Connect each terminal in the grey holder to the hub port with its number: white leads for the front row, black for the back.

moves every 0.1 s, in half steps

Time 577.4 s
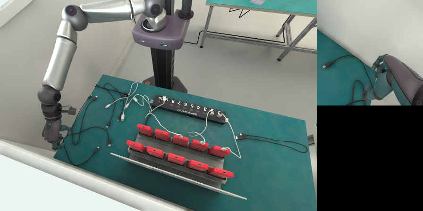C563 R378666293500600492474492404019t517523607i517570608m507544574r490540566l479539560e403590407

R515362541t501507499i501494499e498412553
R514356535i501495499
R511362528t500501500i500499500
R507396520t499496499i500496499r500500499l500500499
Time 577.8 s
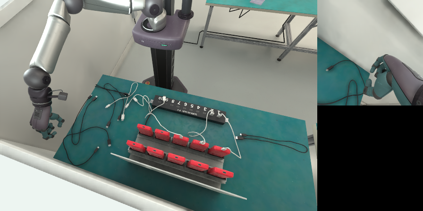C563 R380645298499600492474492404010t517529607i518565608m507544574r490540566l479539560e403576415

R506436512t500499500i500499500r500501500l499500500
Rt500501499i500498499l500501500
Rt501506498i501496498m500500498r500501498l500500498
Rt500501500i500499500m500500501r500499500l501500500
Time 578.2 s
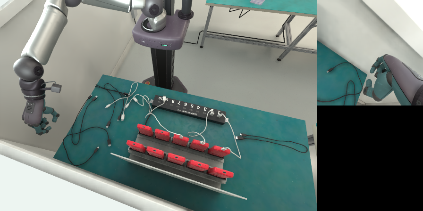C563 R380638300500600492474492404008t517529606i518562607m507544573r490541565l479539559e404572416

Rt500503499i500497499m500500499r500500499l500500499
Rt500500501i499503501m499500502r500500501l500500501 B499501500
Rt500500501r500500501l500500501 B494505500
Rm500500501 B484512500
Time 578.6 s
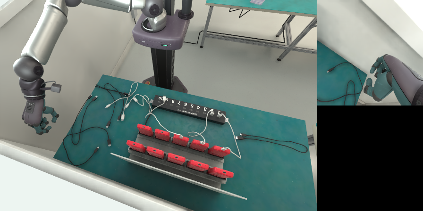C563 R381638300500600492474492404007t517531606i518563607m506543574r490540566l478539559e405572417

Ri500501501 B473521500
B462530500
B455536500
B450539500
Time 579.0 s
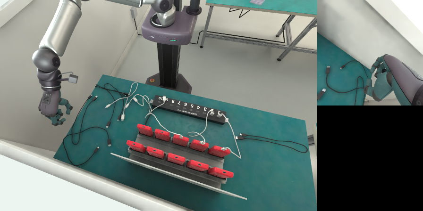C563 R396637311500600492474492404008t517531606i518564608m506544574r490540566l479539560e419571428

B449540500
B451539500
B455535500
B462529500
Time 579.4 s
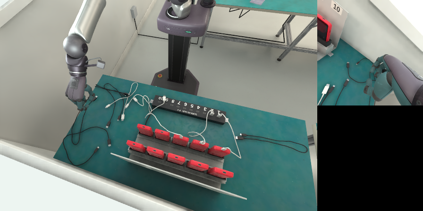C563 R417637325500600492474492404008t517531606i518564608m506544574r490540566l479539560e440572442

B472522500
B484513500
hold
hold
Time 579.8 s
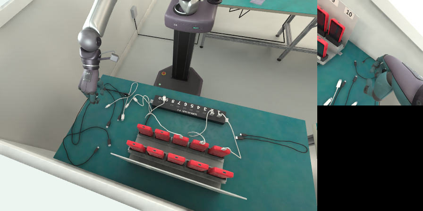C563 R426637331499600492474492404008t517531606i518564608m506544574r490540566l479539560e449572448

hold
hold
hold
hold
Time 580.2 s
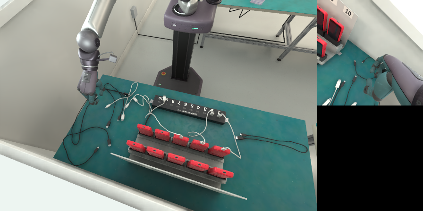C563 R425637331500600492474492404008t517531606i518564608m506544574r490540566l479539560e448572448

hold
hold
R533510522500510500500
R566526541500522500500
R594546562500530500500e550384510
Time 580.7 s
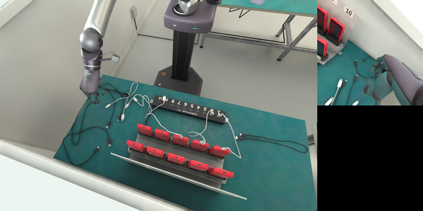C563 R428639333499600492470492405008t517531606i518564608m506544574r490540566l479539560e450568449

R605562570500532500500e569374487
R604572571500530500500e576390471
R601578572501528498500e557426470
R598582570501528498500e523474482
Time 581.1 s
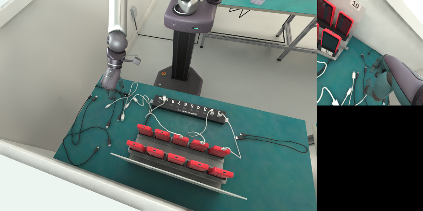C563 R443649343497600492456492411008t517531606i518564608m506544574r490540566l479539560e460550446

R596588568500528497500
R593592563498530499500
R591596559497530500500
R582604550497528500500
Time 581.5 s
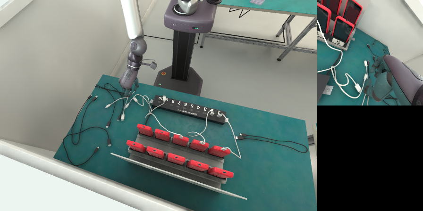C563 R457663353497600494443493418008t517531606i518564608m506544574r490540566l479539560e457555445

R571612542497526500500
R550592530497520500500
hold
R513526509500506500500
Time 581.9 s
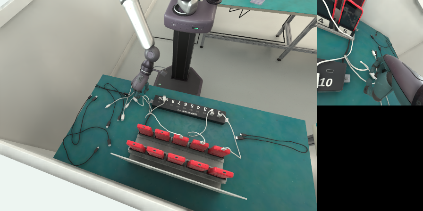C563 R466677358496600493434492426008t517531606i518564608m506544574r490540566l479539560e452568441

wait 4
R502498501
hold
hold
R499500502
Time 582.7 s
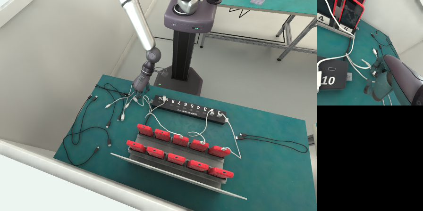C563 R466679358496600493433492426008t517531606i518564608m506544574r490540566l479539560e452569440

hold
R499500502
hold
R502498501
hold
R499508502500502500500
R488534499499508502500
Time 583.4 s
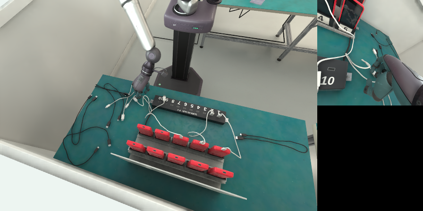C563 R466679358496600493433492426008t517531606i518564608m506544574r490540566l479539560e452569440

R481556499499510502500
R484564498
R487554501
R494534501
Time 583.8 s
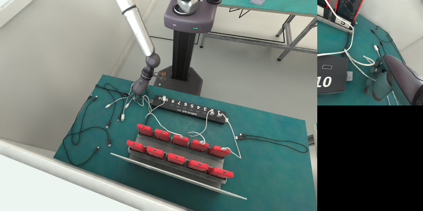C563 R464687358495600493430492429008t517531606i518564608m506544574r490540566l479539560e450577438

hold
R502506501
Rt500505500i500495500
hold
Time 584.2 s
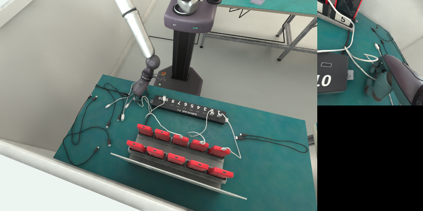C563 R463689358495600493430491429007t517531606i518563608m506543574r490540566l479539560e450579438

Ri501495500
Ri501495500
Ri501495500
Ri501495500
